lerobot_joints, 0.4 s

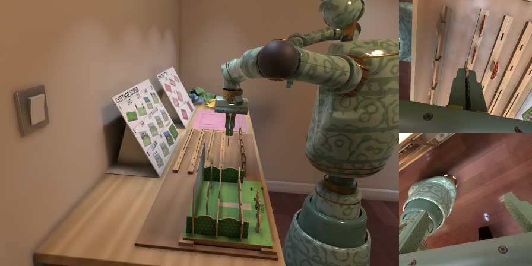R joints 31 120 -19 138 -92 89 -173, 283 -384 231, -1 0 -100, 0 -100 0, 110. L joints 120 60 -118 123 121 -91 14, 410 271 139, 1 -1 -100, 96 29 1, 3. Torso joints 318. Base. Camera 143 1210 461, 35 -88 -32, -92 -39 3
{"right_j1.pos": 30.9, "right_j2.pos": 120.5, "right_j3.pos": -19.0, "right_j4.pos": 137.7, "right_j5.pos": -91.6, "right_j6.pos": 89.1, "right_j7.pos": -172.9, "right_grip.pos": 100, "left_j1.pos": 119.6, "left_j2.pos": 60.1, "left_j3.pos": -117.9, "left_j4.pos": 122.7, "left_j5.pos": 121.0, "left_j6.pos": -91.0, "left_j7.pos": 13.6, "left_grip.pos": 2, "t1.pos": 317.5, "forward.pos": 0.0, "left.pos": 0.0, "turn_left.pos": 0.0}

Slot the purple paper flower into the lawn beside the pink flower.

{"right_j1.pos": 30.9, "right_j2.pos": 120.5, "right_j3.pos": -18.9, "right_j4.pos": 137.7, "right_j5.pos": -91.6, "right_j6.pos": 89.1, "right_j7.pos": -172.9, "right_grip.pos": 100, "left_j1.pos": 125.1, "left_j2.pos": 80.4, "left_j3.pos": -119.4, "left_j4.pos": 130.4, "left_j5.pos": 123.7, "left_j6.pos": -102.8, "left_j7.pos": 7.9, "left_grip.pos": 0, "t1.pos": 317.5, "forward.pos": 0.1, "left.pos": -0.1, "turn_left.pos": 0.0}
